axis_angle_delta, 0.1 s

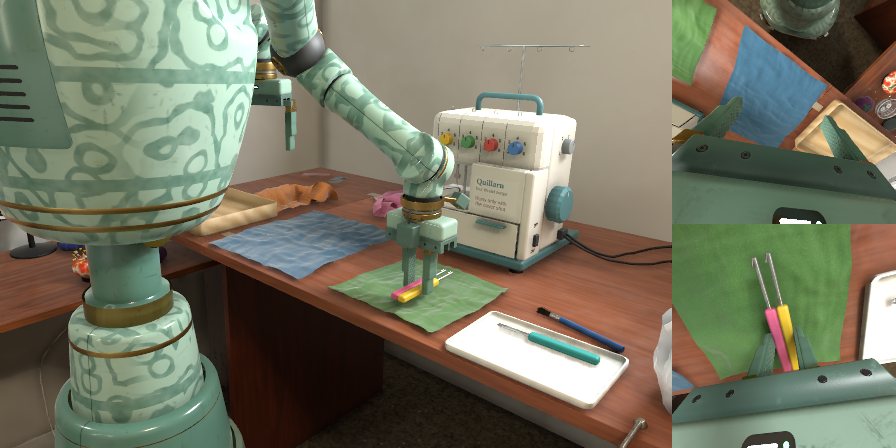R 263 -378 37, 1 -1 -100, -39 -92 0, 27. L 375 -27 236, 0 0 -100, 2 100 0, 110. Base. Camera -581 -559 416, 89 35 -31, 37 -93 0

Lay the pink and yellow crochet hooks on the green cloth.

right position: 0.0 -0.1 -0.5; gripper: 2.5
left position: 0.0 0.0 0.0
